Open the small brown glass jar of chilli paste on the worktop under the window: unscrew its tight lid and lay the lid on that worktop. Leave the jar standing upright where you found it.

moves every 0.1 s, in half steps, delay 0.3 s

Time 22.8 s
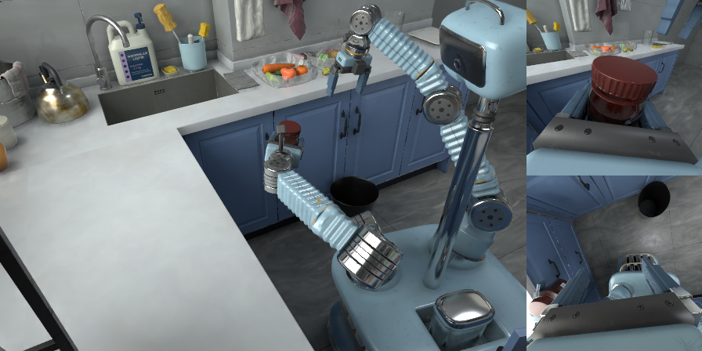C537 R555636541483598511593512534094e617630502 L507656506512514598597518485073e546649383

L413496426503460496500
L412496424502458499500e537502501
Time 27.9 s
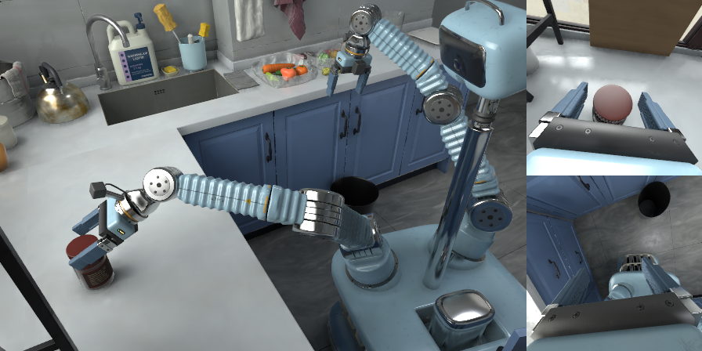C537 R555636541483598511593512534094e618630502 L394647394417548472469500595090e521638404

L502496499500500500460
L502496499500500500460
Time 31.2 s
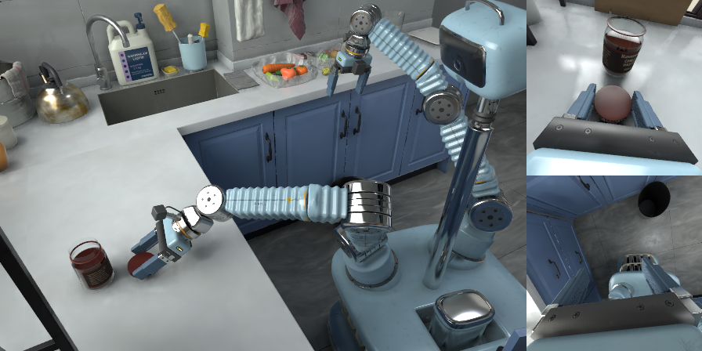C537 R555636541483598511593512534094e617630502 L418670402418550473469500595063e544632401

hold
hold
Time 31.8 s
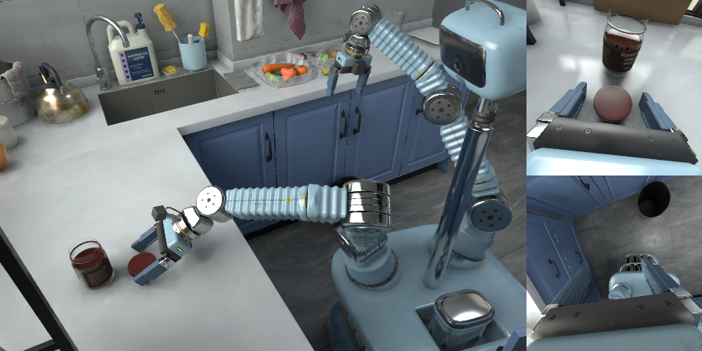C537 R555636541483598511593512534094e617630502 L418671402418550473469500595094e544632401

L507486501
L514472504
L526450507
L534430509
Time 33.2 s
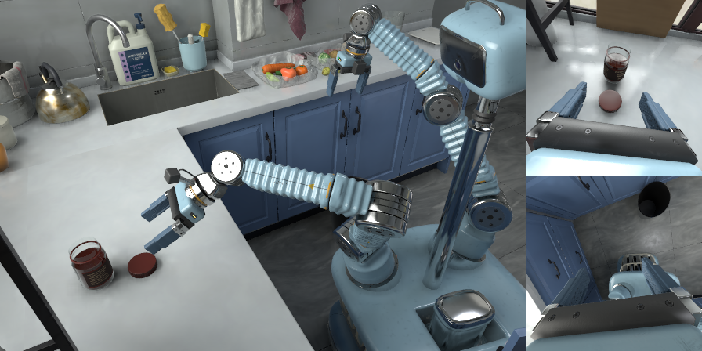C537 R555636541483598511593512534094e617630502 L428649405418550473469500595094e552632399

L503498501
hold
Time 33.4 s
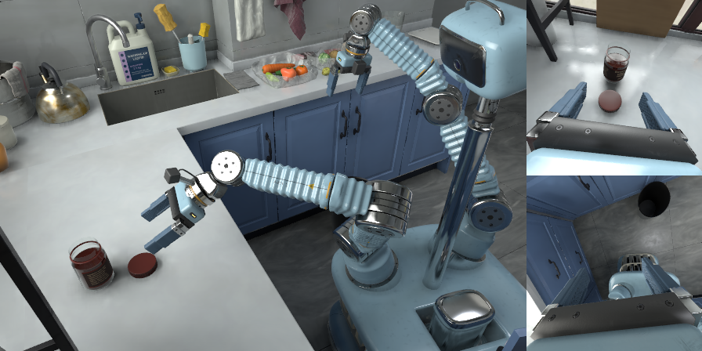C537 R555636541483598511593512534094e617630502 L428649405418550473469500595094e552632399

hold
hold
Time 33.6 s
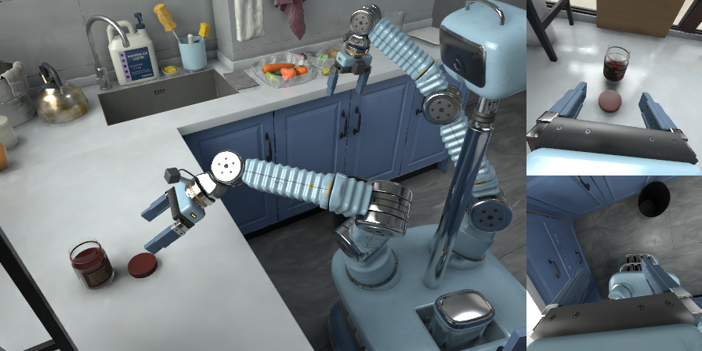C537 R555636541483598511593512534094e617630502 L428649405418550473469500595094e552632399

hold
hold
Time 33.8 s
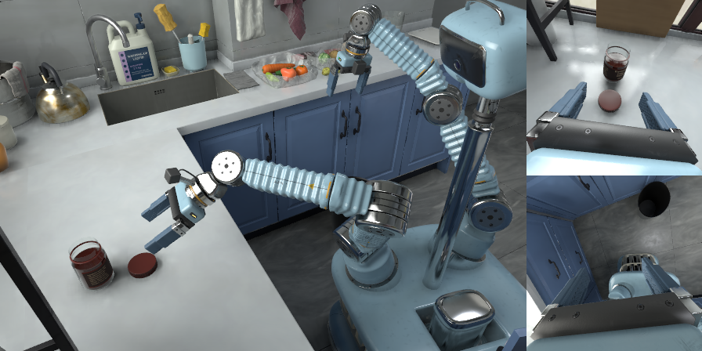C537 R555636541483598511593512534094e617630502 L428649405418550473469500595094e553632399

done
